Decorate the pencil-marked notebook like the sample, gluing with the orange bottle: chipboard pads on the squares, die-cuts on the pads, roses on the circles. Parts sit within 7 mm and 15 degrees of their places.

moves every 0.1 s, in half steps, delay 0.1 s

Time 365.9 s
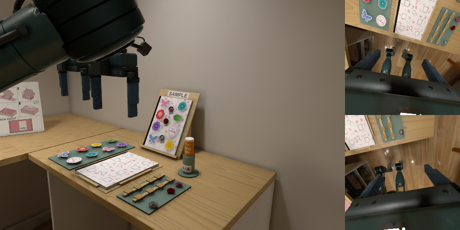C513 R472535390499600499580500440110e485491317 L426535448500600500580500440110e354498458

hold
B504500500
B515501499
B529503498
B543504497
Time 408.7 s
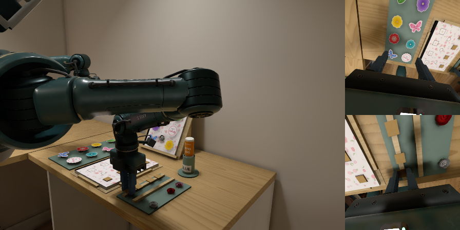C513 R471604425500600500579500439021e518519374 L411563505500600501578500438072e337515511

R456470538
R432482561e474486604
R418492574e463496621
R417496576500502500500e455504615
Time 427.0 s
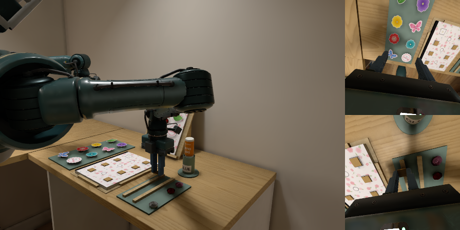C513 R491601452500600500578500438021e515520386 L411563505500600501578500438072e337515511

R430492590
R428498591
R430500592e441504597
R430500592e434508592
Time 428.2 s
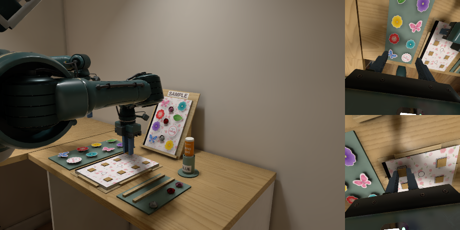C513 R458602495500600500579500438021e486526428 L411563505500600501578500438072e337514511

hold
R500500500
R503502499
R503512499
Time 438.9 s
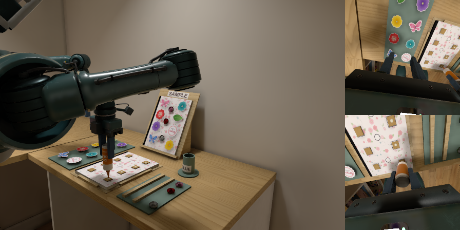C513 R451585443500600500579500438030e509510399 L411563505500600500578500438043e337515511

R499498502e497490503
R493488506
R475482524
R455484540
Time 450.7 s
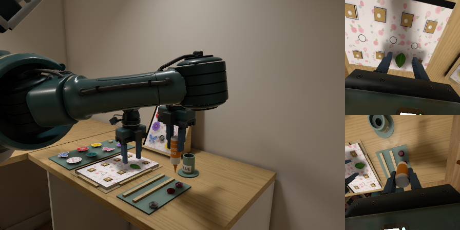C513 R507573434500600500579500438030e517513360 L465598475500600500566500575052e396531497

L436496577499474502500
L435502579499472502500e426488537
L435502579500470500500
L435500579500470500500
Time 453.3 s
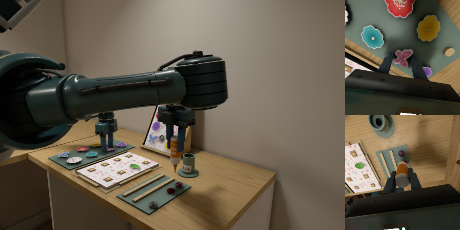C513 R507573434500600500579500438030e517513360 L432604514500600500523500597043e359531512

hold
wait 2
L503490499500502500500
L509472495
L527464483500510500500
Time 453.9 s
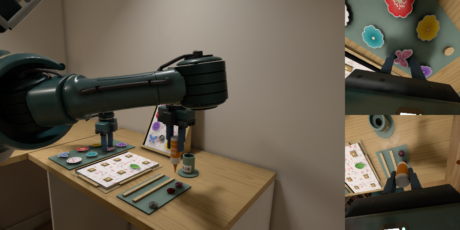C513 R507573434500600500579500438030e517513360 L432603514500600500524500597040e359530512

L553472466500522500500
L568486455500530500500
L571494454500534500500
L568500455500536500500
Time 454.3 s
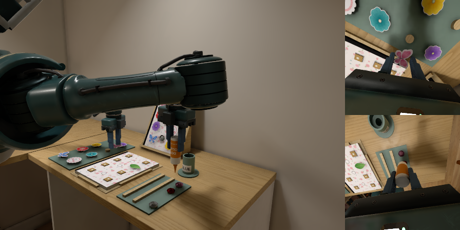C513 R507573434500600500579500438030e517513360 L444598506500600500540500592040e368528511

L569504453500534500500
L561510458500528500500
L542518472500520500500
L523518486501512498500
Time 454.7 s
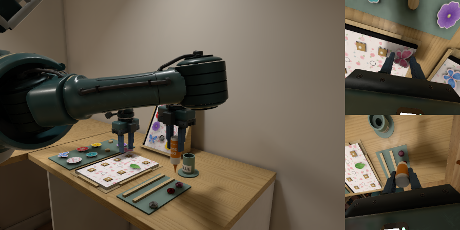C513 R507573434500600500579500438030e517513360 L458600497499600500561501579040e385531504

hold
hold
hold
L498508499
L496516498
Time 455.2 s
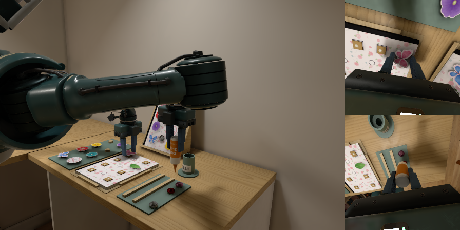C513 R507573434500600500579500438030e517513360 L459601496500600500563500578040e386531504

L496516498
L500512500
hold
hold
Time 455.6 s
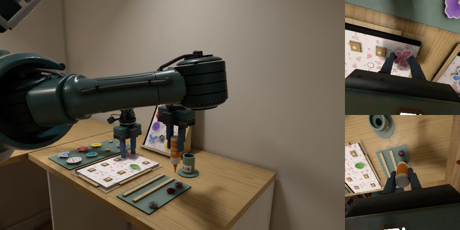C513 R507573434500600500579500438030e517513360 L458604496500600500562500578040e386533504

hold
L500502500500500500512
L500500500
hold
L500496500
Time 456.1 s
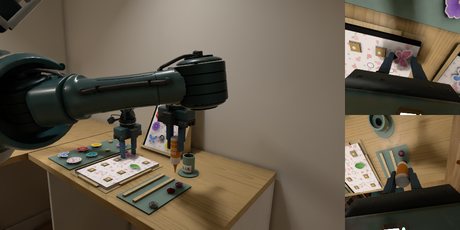C513 R507573434500600500579500438030e517513360 L458604496500600500563500578050e386533504

L496482500
L485468500500502500500
L454468501500510500500e459472522
L422476500500516500500
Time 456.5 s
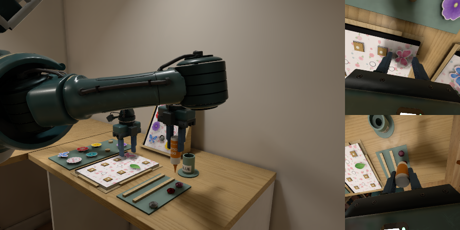C513 R507573434500600500579500438030e517512360 L456599496500600500564500577052e381529506

L402486501498522499500
R500500500 L398496501497526501500
L398500501499528502500
L397502499499528502500
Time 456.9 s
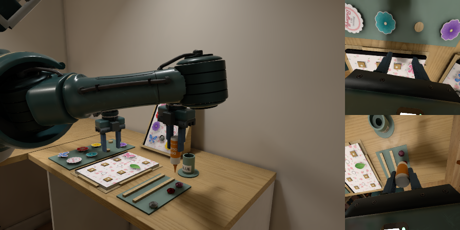C513 R507573434500600500579500438030e517512360 L438597496501600500574500567052e366527511

L396502500500530500500
L398500501500530500500
L396500500499528502500
L399500499499528502500
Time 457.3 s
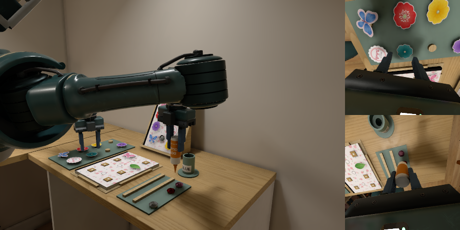C513 R507573434500600500579500438030e517512360 L414597496501600500588499547052e339526512

L400502500499526502500
L407506501500522500500
L433516500500514500500
L461522499499508502500
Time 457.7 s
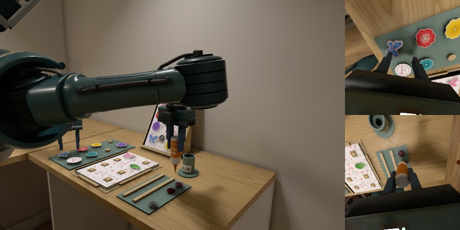C513 R507573434500600500579500438030e517512360 L393598496501600500595499531052e320526506

L483516499499504502500
hold
hold
hold
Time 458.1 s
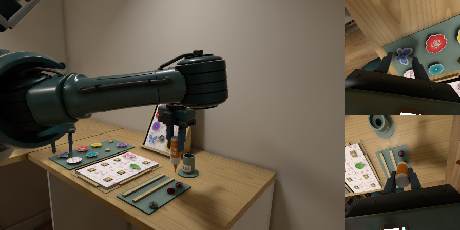C513 R507573434500600500579500438030e517512360 L390600496500600500596500528052e318527506

L502508501
L504518500
L504520500500502500500
L502514501
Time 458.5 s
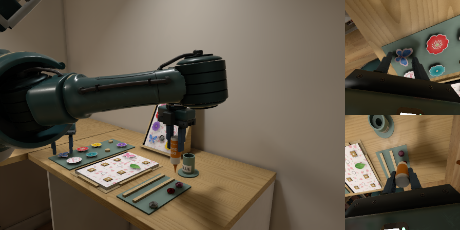C513 R507573434500600500579500438030e517512360 L390603495500600500596500528052e319527506

L500506500
hold
hold
hold
L500500500500500500486
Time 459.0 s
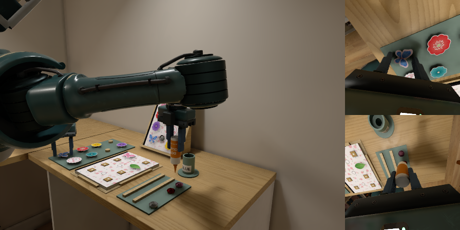C513 R507573434500600500579500438030e517512360 L391604495500600500596500528052e320528506

hold
hold
hold
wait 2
L503496499
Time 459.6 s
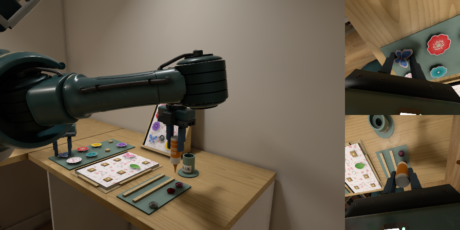C513 R507573434500600500579500438030e517512360 L391604495500600500596500528041e320528506

L509480495500498500500e511486505
L519464484500492500500
L544468462500482500500
L570480440499472502500
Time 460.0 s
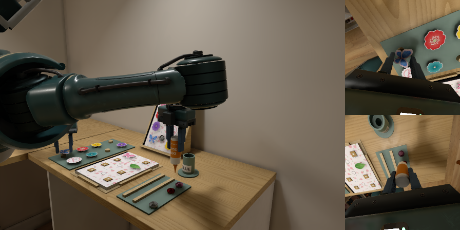C513 R507573434500600500579500438030e517513360 L394599493500600500595500532041e321526507

L583492430499466502500
L582498432500462500500
L580500431500460500500e613510510
L578500432500460500500e615506500
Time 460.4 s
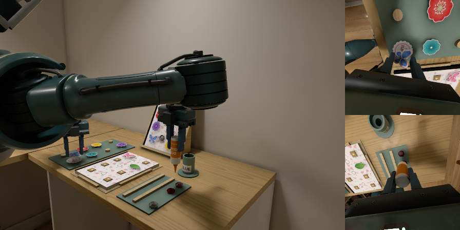C513 R507573434500600500579500438030e517513360 L413598477499600500582500558041e349528513

L580502431500462500500
L579504433500466500500
L563514448500474500500
L539520468501484498500
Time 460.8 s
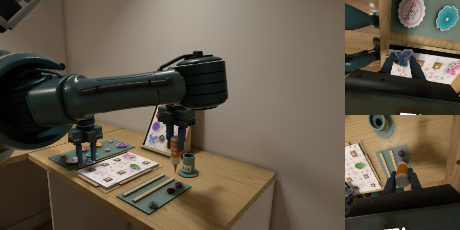C513 R507573434500600500579500438030e517513360 L428598465499600500567501574041e368530511

L517516485499492497500
hold
hold
hold
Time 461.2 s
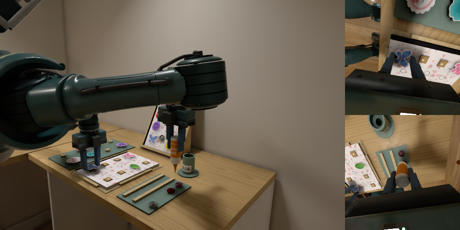C513 R507573434500600500579500438030e517513360 L431601462500600500562500578041e374533508

L502512501
L502522501
L502518501
hold
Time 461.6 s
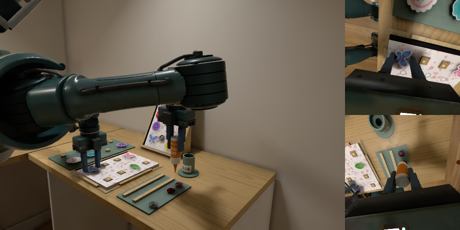C513 R507573434500600500579500438030e517513360 L432604462500600500563500578041e374534508

L500502500500500500497
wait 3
L500502500502500501528
L500500500
L500500500500500500500
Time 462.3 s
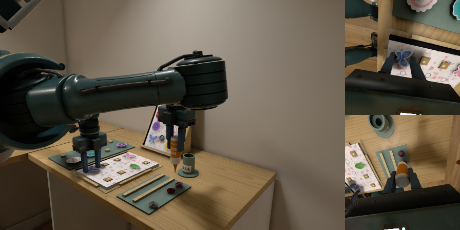C513 R507573434500600500579500438030e517513360 L432604462500600500563500578045e375534508

L499496502
L494482504500504500500
L490468509500510500500
L479468519500520500500
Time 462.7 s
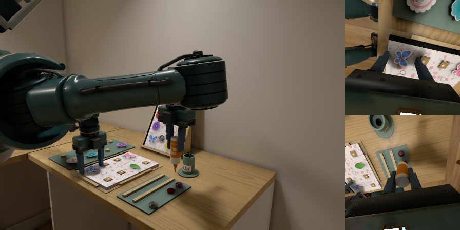C513 R507573434500600500579500438030e517513360 L431602462500600500563500577068e374533508

L470478526500530500500
L466488529500536500500
L467494528500538500500
L468498526500536500500
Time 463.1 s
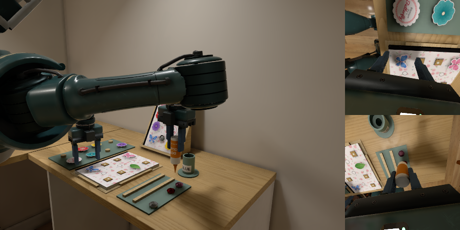C513 R507573434500600500579500438030e517513360 L426597467500600500577500563068e366529511

L470500526500536500500
L470500526500536500500
L470500525500536500500e462486504
L470500525500536500500
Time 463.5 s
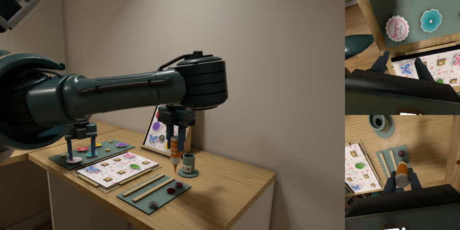C513 R507573434500600500579500438030e517513360 L419597473500600500592500540068e357528512

L470502526500538500500
L467504528500538500500
L467506528500536500500
L472514525500532500500
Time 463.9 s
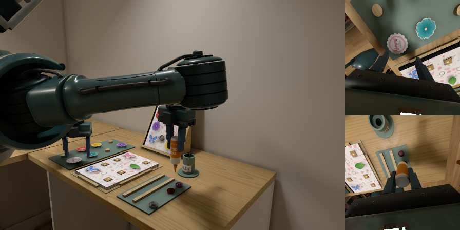C513 R507573434500600500579500438030e517513360 L411597479500600500599500510068e345526512

L479520519500526500500
L487516510500514500500
hold
hold
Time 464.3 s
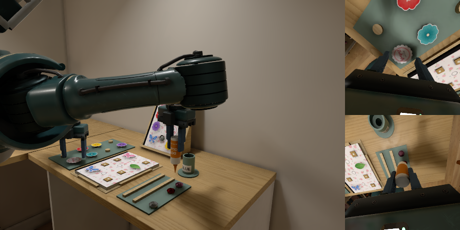C513 R507573434500600500579500438030e517513360 L407600482500600500600500495068e341527512

hold
L499514502
L499526502
L499522502
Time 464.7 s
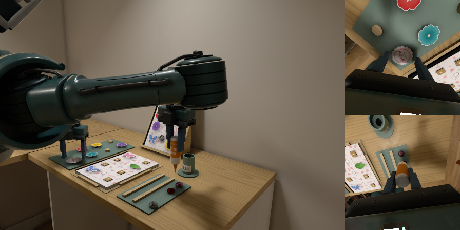C513 R507573434500600500579500438030e517513360 L407603483500600500600500495068e341528512

hold
hold
hold
L498500499500500500486
hold
